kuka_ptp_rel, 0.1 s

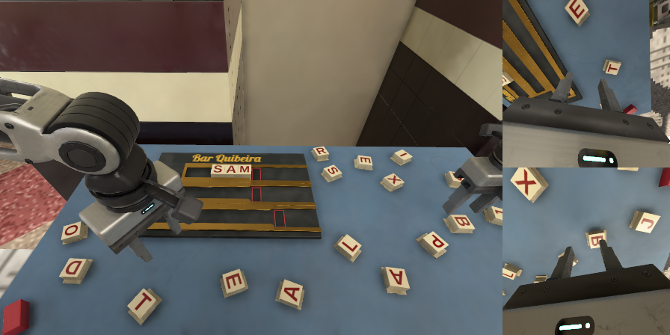R joints 53 78 -61 98 -98 84 17, 398 -436 66, 0 0 -100, 3 -100 0, 48. L joints 107 46 -112 135 92 -75 140, 298 144 122, 0 0 -100, -80 60 0, 48. Torso joints 413. Base. Head 0 46. Camera 120 0 467, 70 0 -72, 0 -100 0

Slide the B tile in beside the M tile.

R: PTP_REL {A1 -0.21, A2 0.43, A3 0.03, A4 -0.39, A5 0.35, A6 -0.33, A7 0.06}
